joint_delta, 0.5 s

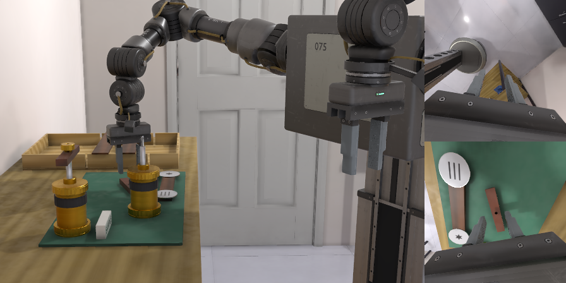R joints -45 108 22 115 -62 2 46, 369 -527 71, -1 0 -100, 98 -18 -1, 41. L joints 138 42 -118 139 -68 27 92, 370 269 266, 0 0 -100, 100 -3 0, 43. Torso joints 767. Base. Camera 1001 803 483, -55 -81 -23, -83 56 0

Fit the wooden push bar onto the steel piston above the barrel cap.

R462500494480536483476500 L499499500499500499500500 B500500500
